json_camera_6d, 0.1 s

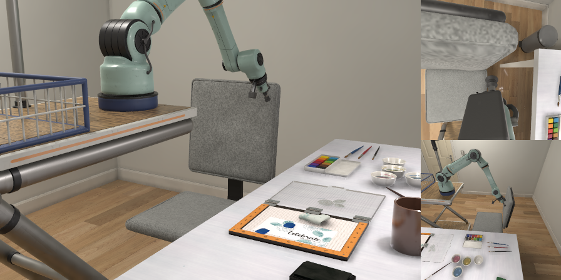R 229 -161 1885, 39 69 61, 91 -20 -36, 40. Camera 1193, 0 -97 -23
{"arm": {"position": [0.229, -0.161, 1.885], "rotation": [0.122, -0.696, 0.707, 0.912, -0.203, -0.357], "gripper": 0.040}}

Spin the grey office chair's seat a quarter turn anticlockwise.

{"arm": {"position": [0.225, -0.165, 1.897], "rotation": [0.100, -0.703, 0.704, 0.919, -0.205, -0.335], "gripper": 0.040}}
